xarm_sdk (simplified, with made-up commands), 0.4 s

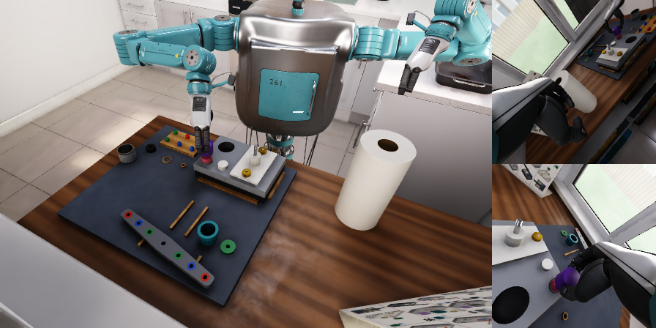R 457 -218 136, 0 0 -100, 99 11 0, 35, tips 15 22 124, 24 72 126, 6 72 125. L 330 298 280, 0 0 -100, -87 50 0, 12, tips 17 -27 106, 18 -66 108, 7 -43 74. Base. Camera 1066 -28 650, -72 -9 -68, -14 99 2
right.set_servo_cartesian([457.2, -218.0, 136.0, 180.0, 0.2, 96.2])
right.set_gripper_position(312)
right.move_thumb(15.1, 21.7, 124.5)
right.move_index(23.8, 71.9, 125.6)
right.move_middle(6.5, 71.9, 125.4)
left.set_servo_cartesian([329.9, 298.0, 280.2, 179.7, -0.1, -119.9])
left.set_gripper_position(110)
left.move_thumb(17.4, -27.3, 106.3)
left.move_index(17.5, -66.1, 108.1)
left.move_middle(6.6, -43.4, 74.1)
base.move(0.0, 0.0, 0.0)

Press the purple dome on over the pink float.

right.set_servo_cartesian([457.4, -217.5, 133.2, 179.4, -1.2, 96.8])
right.set_gripper_position(184)
right.move_thumb(16.2, 36.9, 121.4)
right.move_index(23.2, 64.7, 124.2)
right.move_middle(6.3, 64.6, 123.4)
left.set_gripper_position(113)
left.move_thumb(17.4, -27.0, 106.8)
left.move_index(18.1, -66.1, 108.1)
left.move_middle(6.6, -43.6, 73.6)
